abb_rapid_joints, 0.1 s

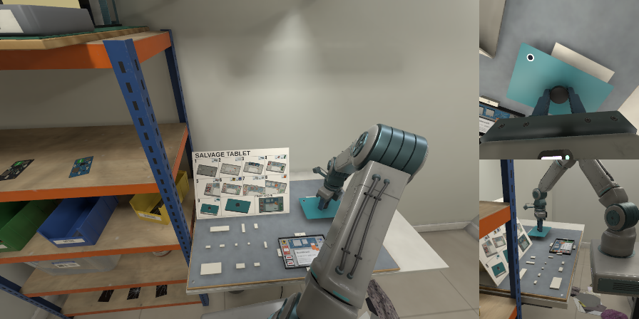R joints 46 41 12 99 -12 41 -53, 485 -323 59, 0 -1 -100, 44 -90 1, 34. Torso joints 506. Base. Camera 9 137 731, 79 -12 -61, -16 -99 0
MoveAbsJ [46.1,40.8,12.2,98.9,-12.4,41.2,-53.3], vmax, fine, tool0;
g_MoveTo 34.2;
Set_torso [505.8];
Set_base [0.0,0.0,0.0];

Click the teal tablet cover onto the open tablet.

MoveAbsJ [46.2,34.7,12.2,111.2,-12.3,35.2,-52.0], vmax, fine, tool0;
g_MoveTo 28.2;
Set_base [0.1,0.0,0.0];
